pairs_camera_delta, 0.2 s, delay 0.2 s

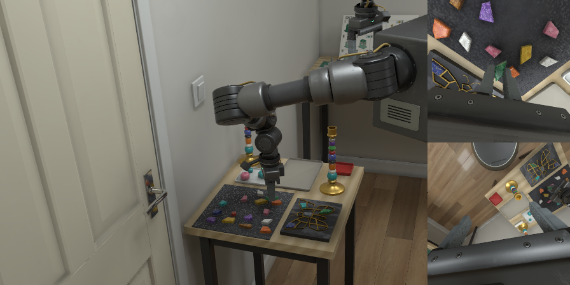R 478 -280 1688, 9 90 42, -78 33 -54, 110. L 193 178 1786, 9 90 43, -5 -42 90, 17. Camera 989, -9 -90 -42

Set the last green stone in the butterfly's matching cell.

R: position x=+0 y=+0 z=+0 rotation rx=+0.0 ry=+0.0 rz=+0.0 | L: position x=+85 y=+24 z=-68 rotation rx=+2.5 ry=+26.2 rz=+12.0 grip=-6
